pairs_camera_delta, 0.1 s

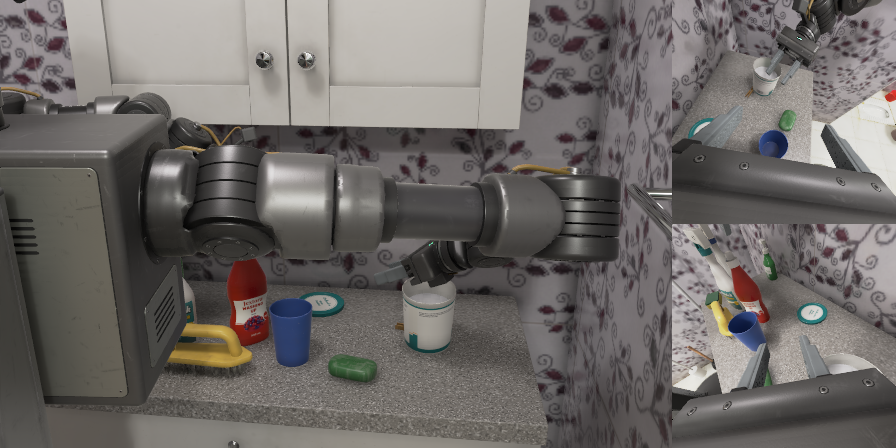R 95 87 1192, -71 29 64, 57 -30 77, 42. L -95 -7 1155, 79 60 11, -13 34 -93, 110. Camera 669, -1 -94 -35

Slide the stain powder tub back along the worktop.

R: position x=+50 y=+8 z=-3 rotation rx=+2.5 ry=+1.2 rz=+1.0 grip=+40 | L: position x=+0 y=+0 z=+0
